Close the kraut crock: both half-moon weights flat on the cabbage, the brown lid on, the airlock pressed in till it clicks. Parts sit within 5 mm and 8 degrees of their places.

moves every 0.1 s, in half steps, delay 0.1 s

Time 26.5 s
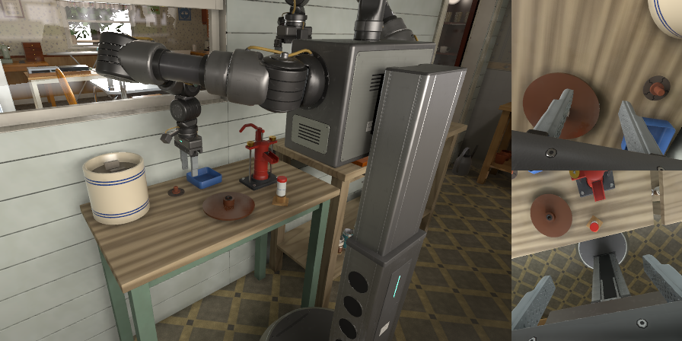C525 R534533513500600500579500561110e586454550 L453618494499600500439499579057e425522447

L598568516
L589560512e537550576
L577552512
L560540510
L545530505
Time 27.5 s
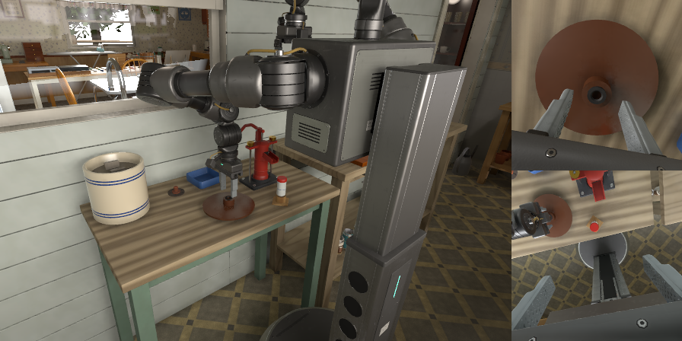C525 R534533513500600500579500561110e586454551 L483638498500600500439500579057e436540471

L500516500
L500540500
L500552500
L500548500
L500534500
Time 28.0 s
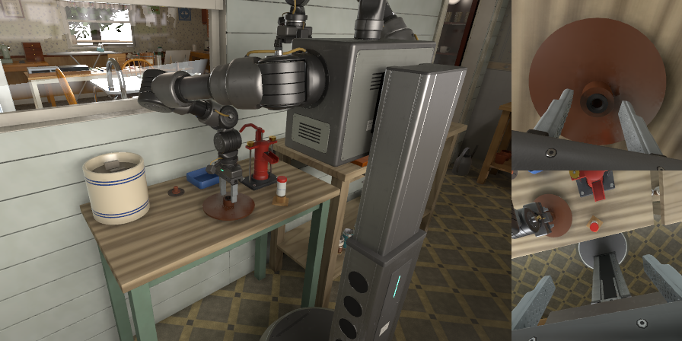C525 R534533513500600500579500561110e586454551 L483645499500600500439500579057e437545471

hold
hold
hold
hold
L500500500500500500460
L500500500500500500460
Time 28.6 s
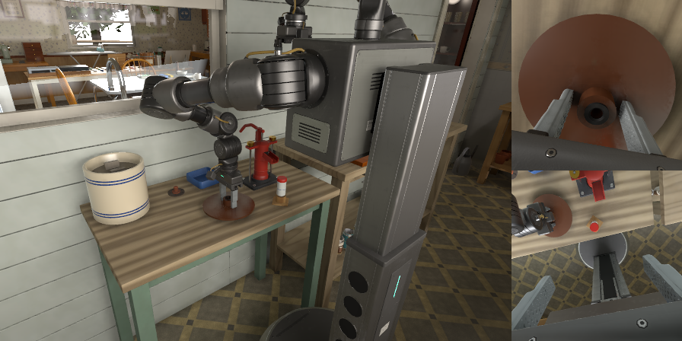C525 R534533513500600500579500561110e586454551 L483649499500600500439500579057e438549471

L500500500500500500460
L500500500500500500460
L500500500500500500460
hold
L500494500
L497470499
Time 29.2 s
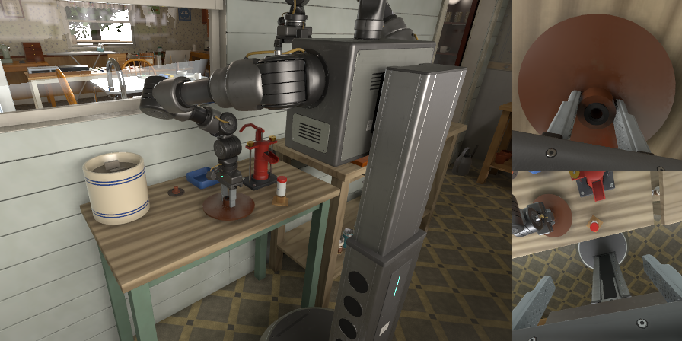C525 R534533513500600500579500561110e586454551 L483649499500600500439500579040e438549471

L490442499e487450498
L471414499
L450396498
L432392496
L422398495
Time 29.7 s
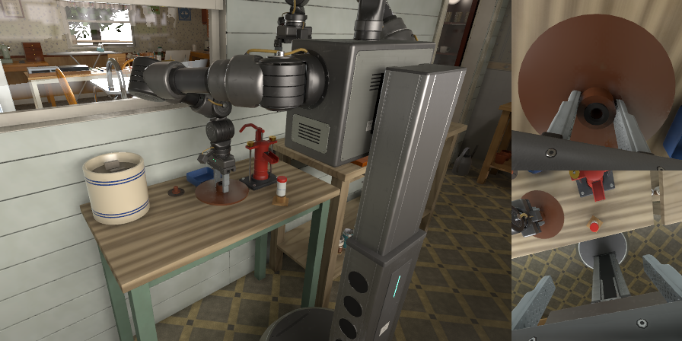C525 R534533513500600500579500561110e586454550 L475631498500600500439500579040e433536467

L418402496
L418402496e475424428
L418402496e486426434
L418402496e491426435
L410410494501500502500e498430443
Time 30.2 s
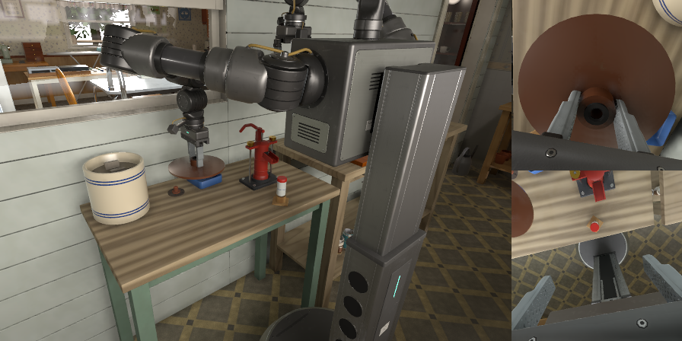C525 R533534513500600500579500561110e586454551 L454607496500600500439501579040e426516449

L401420494e500440446
L393440492e500462453
L384456490e499480463
L380476491e498494480
L375494491e498504497
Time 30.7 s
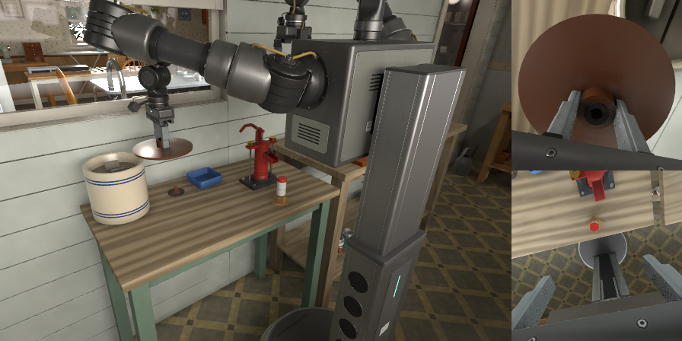C525 R533533513500600500579500561110e586454550 L426592494501600500439501579040e426504436

L378510492e499512510
L384518493e499520522
L398520494
L413520492
L436514494
